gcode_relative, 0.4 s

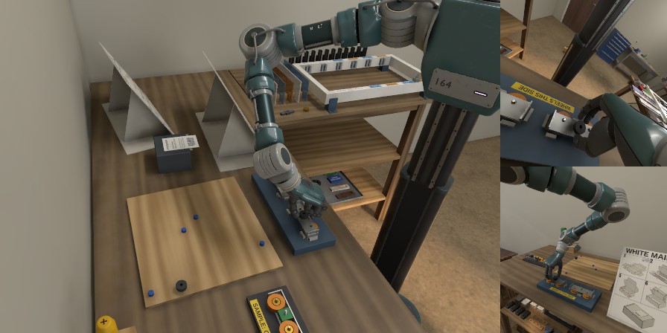R 310 -200 64, -1 1 -100, -73 68 1, 27, tips 15 26 124, 24 68 125, 6 68 125, -10 42 58, -22 41 53. Base. Camera 967 119 754, -63 -49 -60, -64 77 4

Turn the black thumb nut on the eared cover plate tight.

G91 G1 X0.0 Y0.0 Z0.0 A0.0 B-0.2 C45.5 S28.0
M100 (thumb) -0.1 -1.0 0.0
M100 (ring) 0.1 -0.9 5.2
M100 (little) 0.7 -2.4 2.6
